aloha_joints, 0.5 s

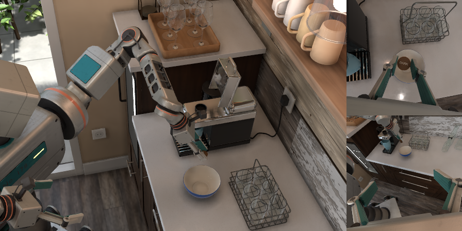R joints 89 37 -29 126 -109 106 -13, 384 -77 423, 27 76 -58, 95 -30 5, 144. L joints -26 122 32 117 -119 82 53, 560 458 198, 46 24 -86, 46 -89 -1, 36. Torso joints 300. Camera 960 -545 1460, -33 62 -71, 87 50 3
[-0.456, 2.126, 0.559, 2.047, -2.074, 1.431, 0.929, 0.25, 1.551, 0.641, -0.513, 2.194, -1.909, 1.858, -0.225, 1.00, 0.300]

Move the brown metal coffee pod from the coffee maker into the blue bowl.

[-0.633, 2.157, 0.575, 2.082, -2.171, 1.271, 1.086, 0.25, 1.549, 0.641, -0.511, 2.195, -1.908, 1.857, -0.225, 1.00, 0.300]
